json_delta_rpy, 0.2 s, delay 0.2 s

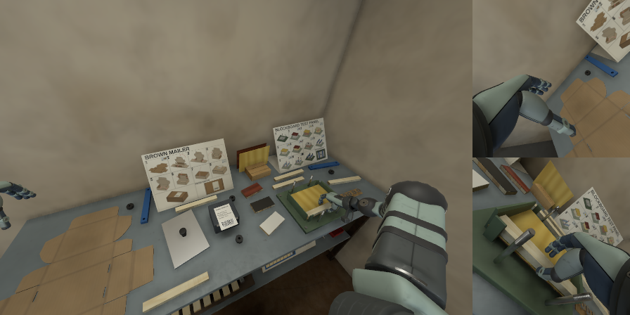R 407 -614 60, 20 3 -98, 98 1 20, 31, tips 13 17 105, 20 61 106, 5 61 106, -8 34 55. L 582 403 359, 0 0 -100, -100 0 0, 81, tips 13 10 103, 18 -89 104, 3 -89 105, -11 -90 102. Base. Head -22 37. Camera 135 -35 717, 74 -30 -60, -38 -93 0

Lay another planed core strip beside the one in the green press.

{"right": {"position": {"x": 0.5, "y": 17.4, "z": 35.3}, "rotation": {"roll": -0.2, "pitch": 0.8, "yaw": 0.0}, "grip": 0.42}}
